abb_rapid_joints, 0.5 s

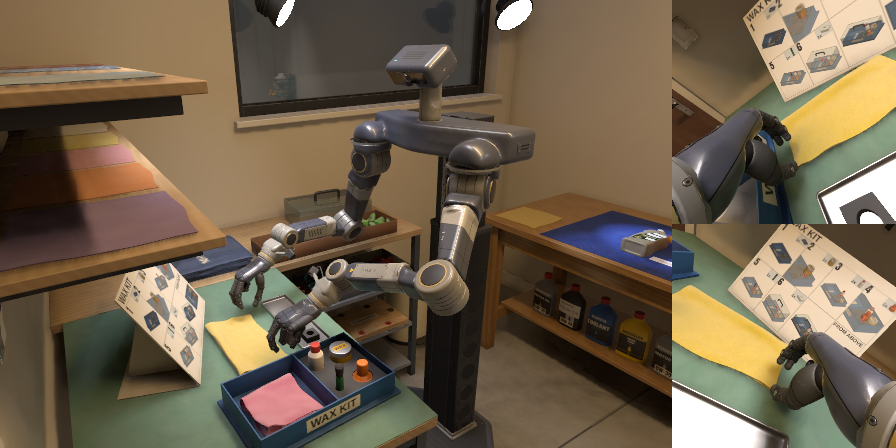R joints 81 28 -90 98 22 -45 16, 529 -233 850, 24 13 -96, 97 0 24, 33, tips 15 23 124, 24 71 126, 6 71 125, -10 40 66, -22 39 59. L joints 28 61 -109 92 4 -61 93, 533 25 852, 24 -9 -97, -97 6 -25, 33, tips 15 -23 124, 24 -71 126, 6 -71 125, -10 -40 66, -21 -39 59. Torso joints 616. Base. Camera 955 988 1576, -49 -80 -35, -85 53 -3
T_ROB_R: MoveAbsJ [81.0,27.5,-90.4,97.6,22.4,-45.3,16.1], vmax, fine, tool0;
T_ROB_R: g_MoveTo 32.5;
T_ROB_R: Set_thumb [15.3,23.1,124.2];
T_ROB_R: Set_index [24.1,70.7,125.6];
T_ROB_R: Set_middle [5.9,70.5,125.5];
T_ROB_R: Set_ring [-9.9,40.1,65.6];
T_ROB_R: Set_little [-21.6,38.8,59.0];
T_ROB_L: MoveAbsJ [28.1,60.5,-109.2,91.9,4.2,-61.0,92.8], vmax, fine, tool0;
T_ROB_L: g_MoveTo 32.6;
T_ROB_L: Set_thumb [15.0,-23.0,124.0];
T_ROB_L: Set_index [23.6,-70.6,125.7];
T_ROB_L: Set_middle [6.2,-70.6,125.2];
T_ROB_L: Set_ring [-9.9,-40.1,65.8];
T_ROB_L: Set_little [-21.3,-38.9,59.2];
Set_torso [615.7];
Set_base [0.0,0.0,0.0];

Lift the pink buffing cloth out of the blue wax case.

T_ROB_R: MoveAbsJ [81.3,27.5,-90.6,97.9,22.4,-45.5,16.1], vmax, fine, tool0;
T_ROB_R: g_MoveTo 32.4;
T_ROB_R: Set_thumb [15.4,23.0,124.7];
T_ROB_R: Set_index [24.1,70.6,125.6];
T_ROB_R: Set_middle [5.9,70.4,125.5];
T_ROB_R: Set_ring [-10.0,40.2,65.8];
T_ROB_R: Set_little [-20.9,39.1,58.5];
T_ROB_L: MoveAbsJ [29.7,56.2,-105.7,91.9,2.3,-61.2,87.7], vmax, fine, tool0;
T_ROB_L: Set_thumb [15.1,-23.1,124.1];
T_ROB_L: Set_index [23.5,-70.7,125.7];
T_ROB_L: Set_middle [6.2,-70.7,125.2];
T_ROB_L: Set_ring [-9.9,-40.1,65.9];
T_ROB_L: Set_little [-21.1,-38.9,59.3];
Set_base [0.0,0.1,0.0];
